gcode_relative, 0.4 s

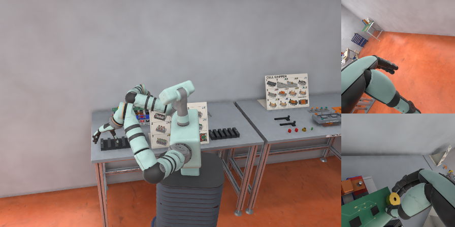R 280 -610 133, 0 -1 -100, -78 -63 1, 26, tips 13 20 104, 20 58 105, 5 58 105. L 399 300 456, 0 0 -100, -100 0 0, 81, tips 13 10 103, 18 -89 104, 3 -90 105. Base. Camera 88 1380 1287, 2 -85 -52, -100 -4 4

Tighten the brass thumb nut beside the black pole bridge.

T1 G91 G1 X0.0 Y0.0 Z0.0 A0.0 B0.0 C0.0 S3.3
T1 M100 (thumb) 3.2 27.5 -10.6
T1 M100 (index) -1.9 -13.3 -3.8
T1 M100 (middle) -1.0 -12.9 -5.7
